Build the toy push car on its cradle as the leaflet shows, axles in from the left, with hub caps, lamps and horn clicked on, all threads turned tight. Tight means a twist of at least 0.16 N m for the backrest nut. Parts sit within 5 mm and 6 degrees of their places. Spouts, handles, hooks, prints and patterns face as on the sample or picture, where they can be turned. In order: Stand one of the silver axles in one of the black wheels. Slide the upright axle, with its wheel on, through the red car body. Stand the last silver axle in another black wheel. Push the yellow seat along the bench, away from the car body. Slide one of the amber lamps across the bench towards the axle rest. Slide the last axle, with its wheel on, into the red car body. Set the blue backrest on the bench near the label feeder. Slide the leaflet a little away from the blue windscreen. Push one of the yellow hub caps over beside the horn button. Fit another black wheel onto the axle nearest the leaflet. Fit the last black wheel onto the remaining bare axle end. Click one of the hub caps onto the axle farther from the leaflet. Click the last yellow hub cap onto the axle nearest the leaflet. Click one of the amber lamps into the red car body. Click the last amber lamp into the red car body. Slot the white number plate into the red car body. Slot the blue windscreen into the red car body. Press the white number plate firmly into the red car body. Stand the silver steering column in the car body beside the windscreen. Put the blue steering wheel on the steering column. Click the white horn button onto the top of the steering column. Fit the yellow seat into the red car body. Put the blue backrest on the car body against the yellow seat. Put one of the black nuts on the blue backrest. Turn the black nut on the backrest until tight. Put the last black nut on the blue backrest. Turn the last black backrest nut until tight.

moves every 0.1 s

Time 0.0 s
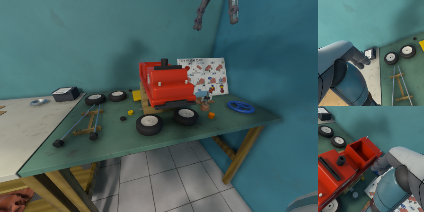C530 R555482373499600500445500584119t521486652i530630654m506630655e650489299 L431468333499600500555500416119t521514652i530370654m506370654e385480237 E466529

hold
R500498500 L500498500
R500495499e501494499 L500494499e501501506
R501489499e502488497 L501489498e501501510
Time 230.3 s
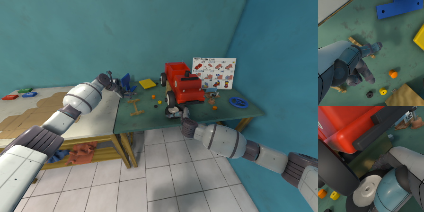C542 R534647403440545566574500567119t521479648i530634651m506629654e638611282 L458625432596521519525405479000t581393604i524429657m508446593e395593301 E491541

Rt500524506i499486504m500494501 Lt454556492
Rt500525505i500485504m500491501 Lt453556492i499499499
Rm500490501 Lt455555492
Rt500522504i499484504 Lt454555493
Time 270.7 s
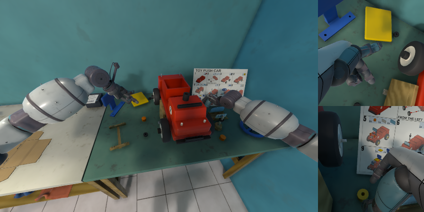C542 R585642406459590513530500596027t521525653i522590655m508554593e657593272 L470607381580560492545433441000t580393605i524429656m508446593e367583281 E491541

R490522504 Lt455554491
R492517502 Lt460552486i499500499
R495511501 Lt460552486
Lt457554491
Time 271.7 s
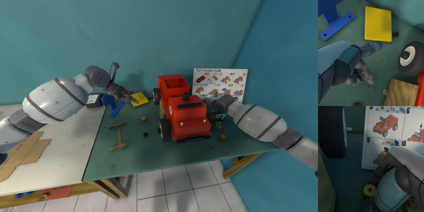C542 R582649407459590513530500596026t522526653i522589655m508554593e653598273 L470607381580560492545433441000t581392604i524430656m508446593e367583281 E491541

Rt500504500i501495500 Lt454555493
Rt500504500i501495500 Lt452557492
Lt454555493
Rt499504500i500496500 Lt452557492
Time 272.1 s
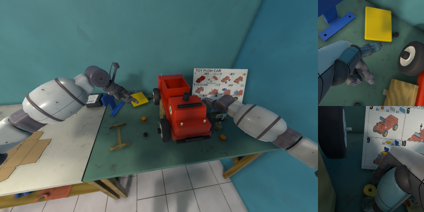C542 R582649407459590513530500595018t522530653i523583655m508554593e653598273 L470607381580560492545433441000t581393604i524430656m508446593e367583281 E491541

Rt499504500i500496500 Lt452557492i500499500
Rt499504500i500496500 Lt453556492
Rt499505500i500495500 Lt453555492
Rt499503499i500498499m500500499 Lt453555493
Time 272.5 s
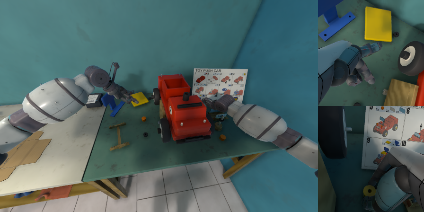C542 R582649407459590513530500595014t522532654i523579655m508554593e653598273 L470607381580560492545433441000t581393604i524430656m508446593e367583281 E491541

Rt500507498i501494498m500500497 Lt453555493
Rt500512497i501490497m500499496 Lt451557492
Rm500499496 Lt451557491
Ri502489497m500500496 Lt455554491
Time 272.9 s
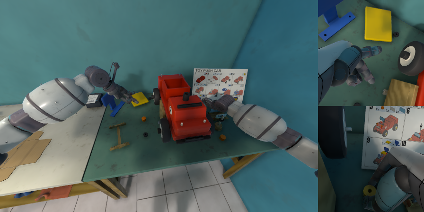C542 R582649407459590513530500595012t522533653i523579655m509553589e653598273 L470607381580560492545433441000t575396611i524428657m508446593e367583281 E491541

Rt500512497m500500496 Lt460552486i499500499
Rt500508498i501493498m500500496 Lt460552486
Rt499505499i500496499m500500496 Lt457554491
Rm500500496 Lt454556492i498500499
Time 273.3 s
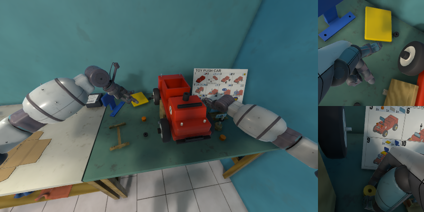C542 R582649407459590513530500595013t522533653i523579655m509554584e653598273 L470607381580560492545433441000t581392604i524429656m508446593e367583281 E491541

Rt500505499 Lt455555493
Rm500501498 Lt455554493i499500499
Lt455555493i499499499
Lt453556492
Lt453557492
Lt454555493
Lt452557492
Lt454555493
Lt452557492
Lt452557491i500499499
Lt453556492
Lt453555492
Lt453555493
Lt453555493
Lt451557492
Lt451557491
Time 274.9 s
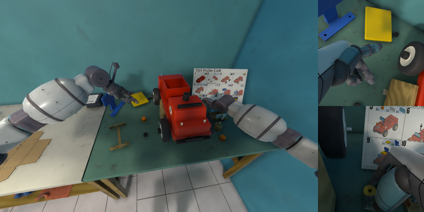C542 R582649407459590513530500595014t522533653i523579655m509555581e653598273 L470607381580560492545433441000t578394608i524429656m508446593e367583281 E491541

Lt455554491
Lt460552486i499500499
Lt460552486i499500499
Lt457554491
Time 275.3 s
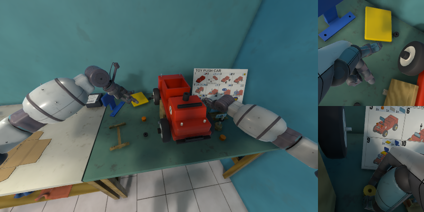C542 R582649407459590513530500595014t522533653i523579655m509555581e653598273 L470607381580560492545433441000t581393604i524429656m508446593e367583281 E491541

R503494499 L501503505500498498500t454556492i498500499
R508483498 L503508513500496495500t455555493
R511475499499502502500 L505515522500493491500t455554493i499499499
R510474501496504505500 L507519530500490488500t455555493
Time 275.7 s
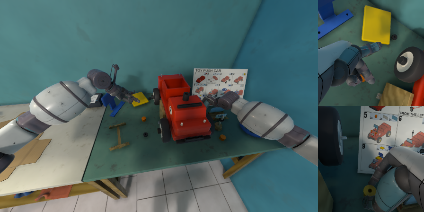C542 R584643407458590513531500595014t522533653i523579655m509555581e655595272 L471610386584554497543430444000t581392604i524430656m508446593e369587282 E491541

R505480503492506509500e502490506 L509523535500489486500t453556492
R502488506490508512500 L509524537501488485500t453557492
R499495508489509513500 L509525537501487485500t454555493
R498497508489509513500 L510525537500487485500t452557492e521525503
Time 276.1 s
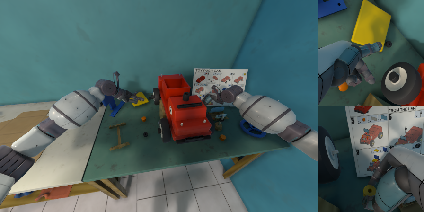C542 R585637409444582506540521589014t522533653i523579655m509555581e655593275 L477620403594533512535420451000t581393604i524430656m508446593e377597283 E491541

R498496507489509512500 L511521534500488486500t454555493e522521505
R498496507489509512500 L513519530501489488500t452557492e522520505
R498496507489509512500 L515514521501492491500t452557492i500499500e519516505
R498496507489508513500 L516507512t453556492
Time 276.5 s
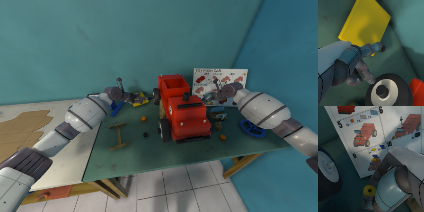C542 R583635412430571502545543578014t522533653i523579655m509555581e651596280 L482626415595518524527415454000t581393604i524430656m508446593e386605286 E491541

R498496506489508513500 L512501505500498499500t453555492
R497497506489509513500 L507500501t453555493
R498496506489509512500 Lt453555493
R498496506489509512500 Lt451557492
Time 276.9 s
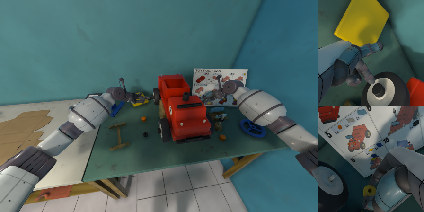C542 R582633414418557501544563564014t522533653i523579655m509555581e647598284 L485626416595518525528415455000t581393604i524430656m508446593e388606287 E491541

R497497506489509512500 Lt451557491
R497497506489509512500 Lt455554491
R497496506489509513500 Lt460552486i499500499
R497497506489508513500 Lt460552486
